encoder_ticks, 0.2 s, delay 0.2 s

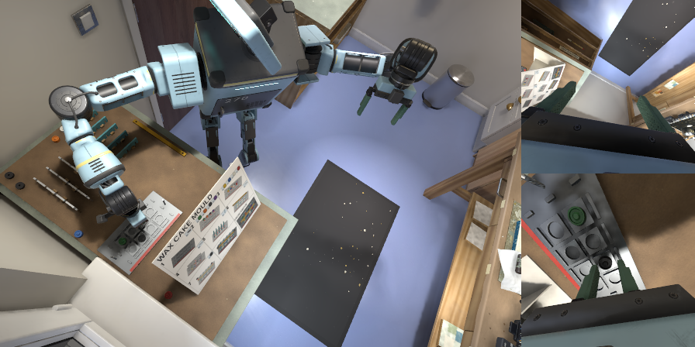R joints -39 101 40 101 92 -69 -93, 414 -507 903, 1 1 -100, -93 -38 -1, 33. L joints 125 62 -53 109 -72 115 -156, 403 325 1279, 29 -17 -94, 51 86 0, 110. Torso joints 456. Base. Camera 746 -341 1974, -32 28 -90, 32 93 18
1607,3197,2508,3196,3100,1258,986,33,3474,2754,1441,3285,1231,3361,272,110,456,0,0,2048

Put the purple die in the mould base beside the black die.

1679,2941,2566,3308,2972,1082,911,42,3470,2755,1440,3285,1229,3359,270,110,456,0,0,2048
